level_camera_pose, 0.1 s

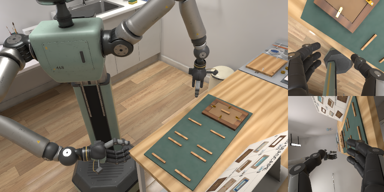R -120 765 592, 97 10 20, -11 99 0, 49, tips 0 -34 145, 23 33 147, 0 33 147, -23 33 147. L 253 772 986, 0 100 -1, -23 -1 -97, 69, tips 0 44 145, 23 -43 147, 0 -43 147, -23 -43 147. Base. Camera 904, -4 63 78, 100 6 0
R470691398597510520489599500049t500500500i500500500m500500500r500500500 L563693496500600499477499403069t500500500i500500500m500500500r500500500 B500500500

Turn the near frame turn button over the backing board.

done
